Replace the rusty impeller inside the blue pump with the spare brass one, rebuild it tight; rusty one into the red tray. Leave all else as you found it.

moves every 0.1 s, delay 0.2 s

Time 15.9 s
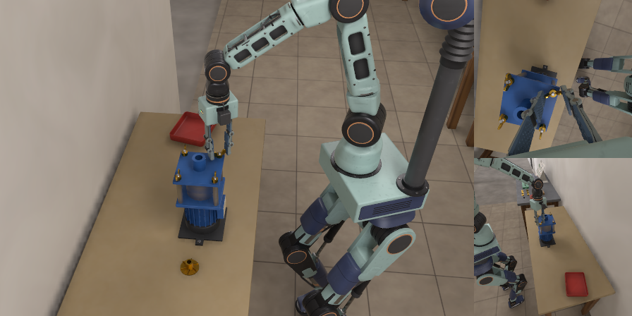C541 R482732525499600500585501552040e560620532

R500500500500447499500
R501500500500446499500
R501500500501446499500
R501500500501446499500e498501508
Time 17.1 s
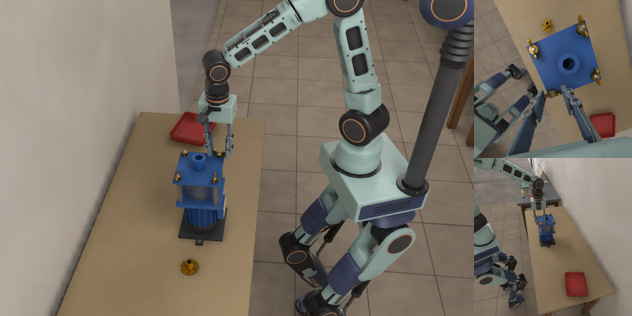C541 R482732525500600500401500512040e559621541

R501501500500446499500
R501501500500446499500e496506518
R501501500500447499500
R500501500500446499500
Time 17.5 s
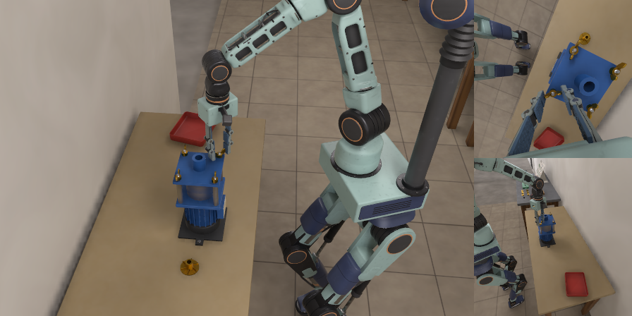C541 R482731525499600500424499435040e559622545

R500501500500446499500
R501501500500446498500e492512528
R501502500500453499500e489519537
R501502500500464499513e487524541
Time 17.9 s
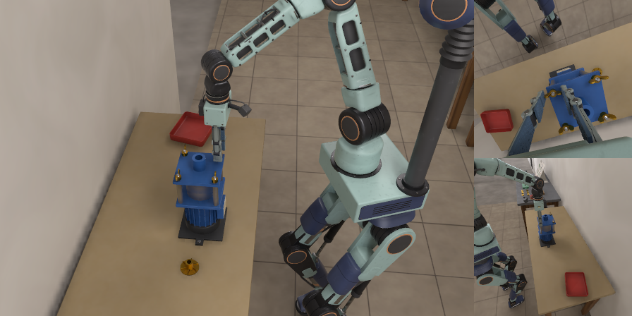C541 R482731525499600500495500400040e558625554

R500502500500479499500
R500501500500493500500e496508511
hold
R500500500500503500500
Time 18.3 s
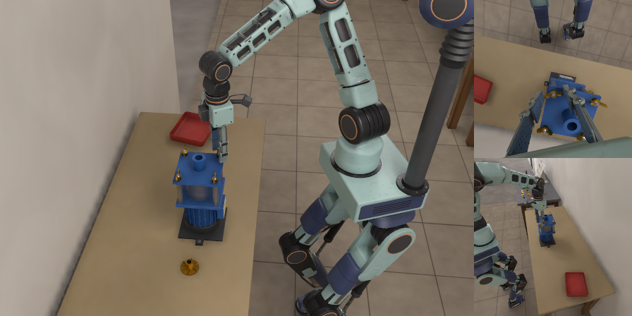C541 R482732525500600500539500408053e553633568

R500501500500518500500e498502502
R500500499500534500500
R500500500500545500500
R500500499500551500500
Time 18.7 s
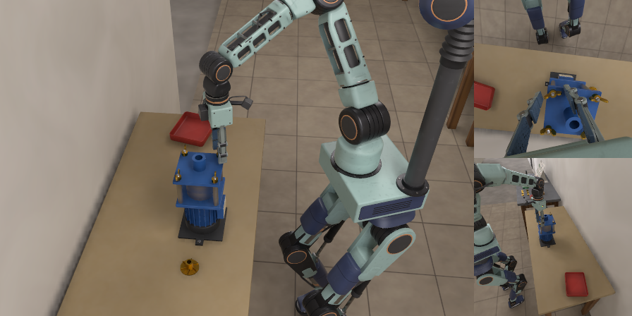C541 R482732525500600500521500402053e553634569

R500499500501554501500
R500499501501555501500
R500499500500554501500
R500500500500554500500
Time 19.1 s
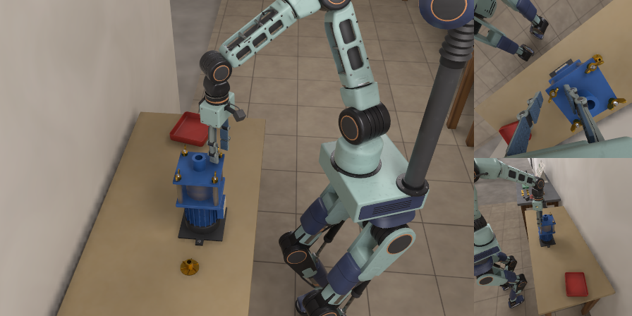C541 R482732525500600500439500421053e557626556

R500500500500555500500
R499500500501554501500
R500499500501554500500
R500499500500554500500
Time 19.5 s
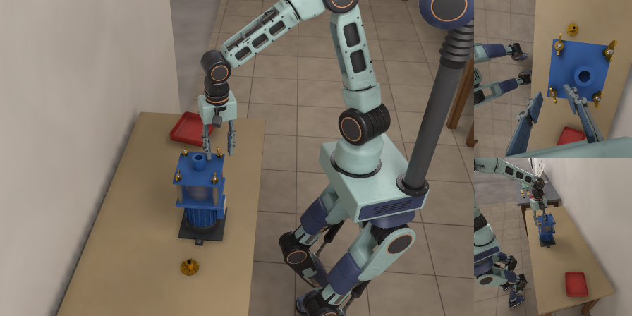C541 R482732525500600500400500491053e558623546

R500500501500553501500
R500500500501554500500
R500500499500554500500
R500500500500554500500
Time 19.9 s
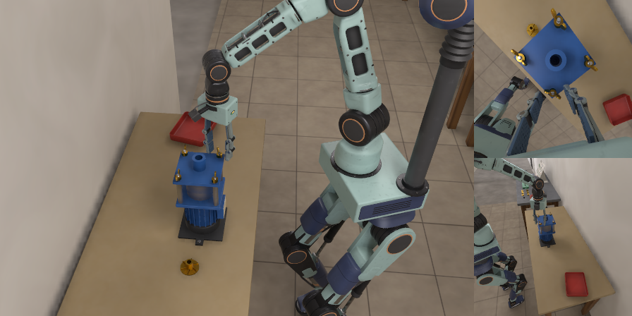C541 R482732525500600500426500567053e559621540

R501500501500554500500
R500500500501554500500e501499496
R500500500501554500500
R500500500500555500500
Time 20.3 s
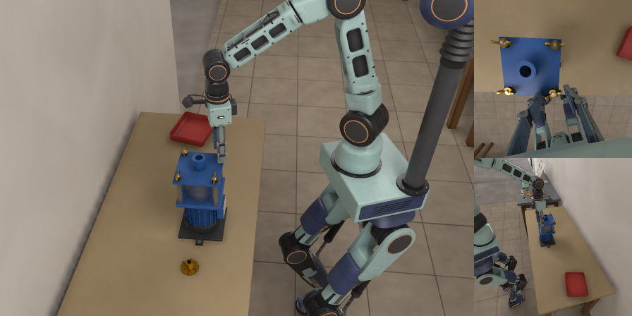C541 R482732525500600500488500599053e559621537

R500500500500554501500
R500500500500554501500
R500499500500553500500
R500500500500554500500
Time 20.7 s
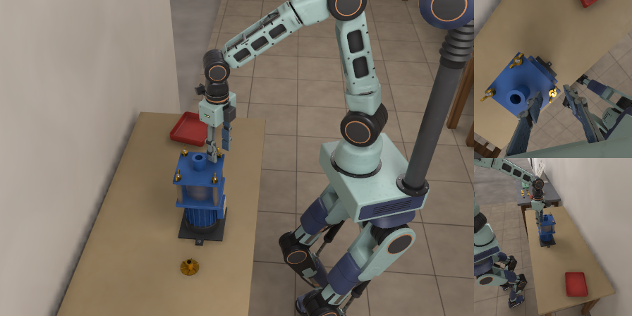C541 R482732525500600500565500576053e560621535

R499500500500554500500
R500500500501554500500
R500500500501554500500
R500500500500554500500
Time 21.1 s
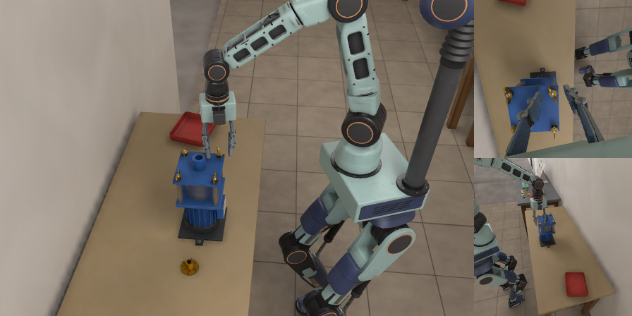C541 R482732525500600500600500504053e560620533

R500500500500554501500e501500500
R500500500500552501500
R500500500500546500500
R500500499500536500500
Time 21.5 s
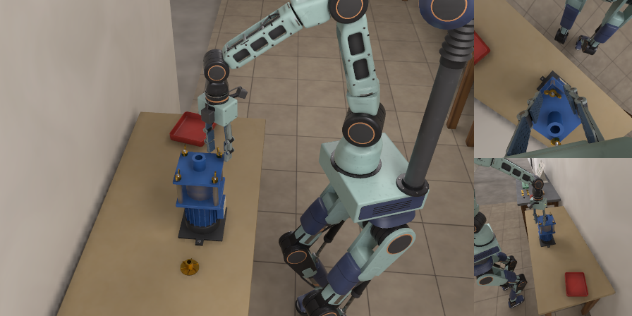C541 R482732525500600500571500429053e560620531

R500500500500521500500
R500499501500507500500
hold
R500500500500500500476
